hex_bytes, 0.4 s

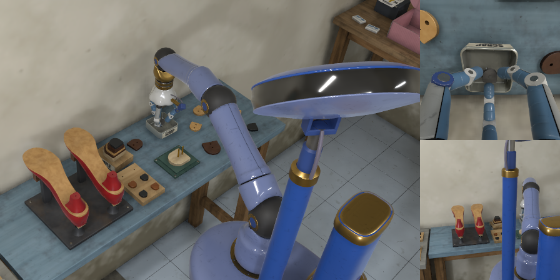R -15 1330 1525, 0 100 0, -96 0 -27, 24, tips 0 -21 146, 18 12 146, -17 8 146. Base. Camera 1373, 8 68 73, 99 -12 0

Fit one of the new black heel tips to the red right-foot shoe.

90986E5C9800800800C288007EE8078107FC8087F081C7FA800800800
